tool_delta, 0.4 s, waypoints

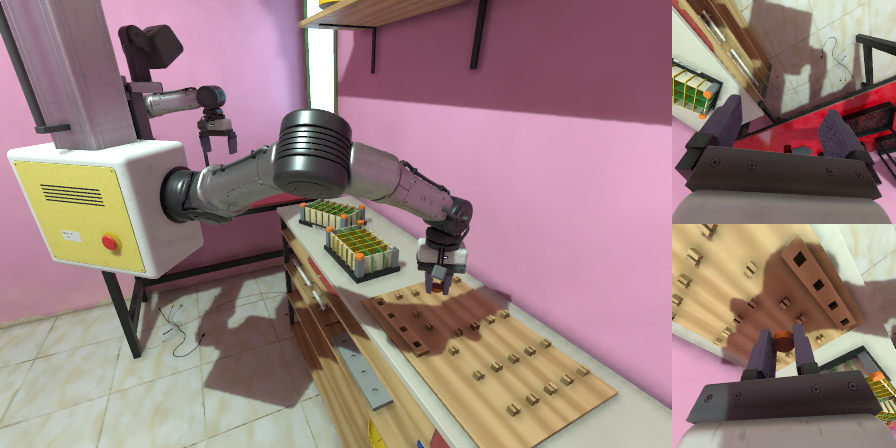R 220 416 583, 0 100 0, -99 1 16, 24. L -415 220 1134, 0 100 0, -97 0 25, 94. Base. Camera 557, 0 41 91, 100 1 0

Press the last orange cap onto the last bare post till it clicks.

R352547499500500505476 L500500500
